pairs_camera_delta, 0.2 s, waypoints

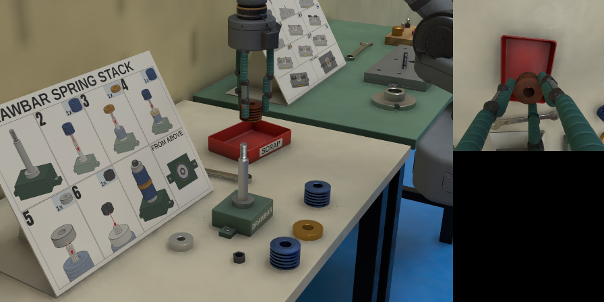R 54 -98 1497, 0 91 40, 99 -5 10, 49. Camera 631, 0 -91 -41

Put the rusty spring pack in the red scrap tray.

position x=+0 y=+16 z=+16 rotation rx=+0.5 ry=-0.1 rz=+0.2 grip=-9
